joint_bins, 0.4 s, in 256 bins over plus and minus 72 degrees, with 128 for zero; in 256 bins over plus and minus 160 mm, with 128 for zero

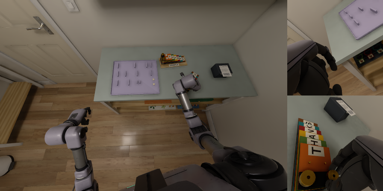R joints 7 16 96 -22 -101 84, 428 -471 78, 1 0 -100, 0 -100 0, 17, tips 15 30 124, 22 61 125, 5 63 125, -12 42 56, -28 40 51. L joints -7 17 133 17 -87 4, 410 299 147, 0 0 -100, -99 15 0, 15, tips 15 -25 109, 23 -67 109, 5 -43 74, -11 -40 66, -27 -38 59. Torso joints 557. Base. Head -17 69. Camera 213 -16 784, 35 -11 -93, -29 -96 0

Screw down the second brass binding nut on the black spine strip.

128 128 129 128 128 128 5 127 122 130 129 131 129 128 131 129 128 128 128 128 128 128 128 128 128 128 128 128 40 128 128 128 128 128 128 128 128 128 128 128 128 128 128 128 128 128 128 128 128 128
